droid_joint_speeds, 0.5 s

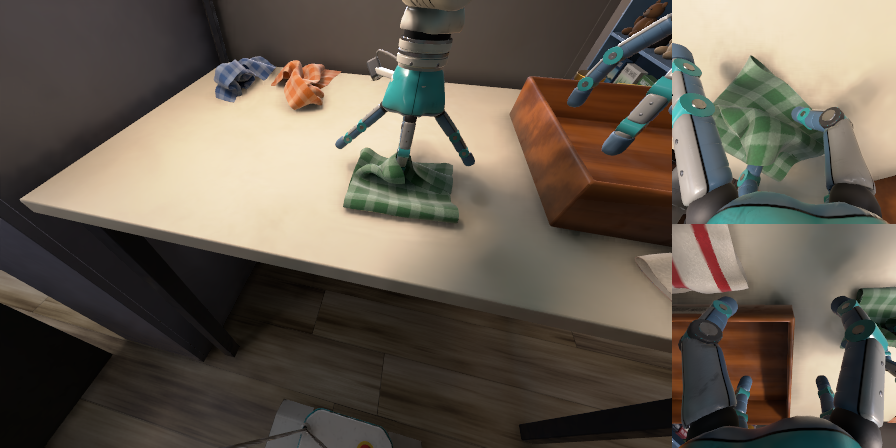R joints 61 48 -54 101 76 -98 15, 457 -214 141, -1 -1 -100, 71 71 -1, 120, tips 0 -66 123, 67 0 123, 0 67 123, -67 0 123. L joints 73 1 -67 36 -106 84 47, 512 7 24, -12 -1 -99, 99 1 -12, 27, tips 0 20 124, 96 0 108, 0 -20 123, -96 0 109. Torso joints 526. Base. Head 14 49. Camera 152 19 267, 64 16 -75, 25 -97 0

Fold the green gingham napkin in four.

[0.00, 0.00, 0.00, 0.03, 0.00, -0.01, 0.03, 0.05, 0.000, 0.000, 0.000, 0.000, 0.000, 0.000, 0.000, 0.000, 0.000, 0.000, 0.000, 0.000, -0.01, 0.02, 0.00, 0.03, 0.00, -0.01, 0.01, 0.79, 0.000, 0.000, 0.000, 0.000, 0.000, 0.000, 0.000, 0.000, 0.000, 0.000, 0.000, 0.000, 0.000, 0.000, 0.000, 0.000, 0.00, 0.00]
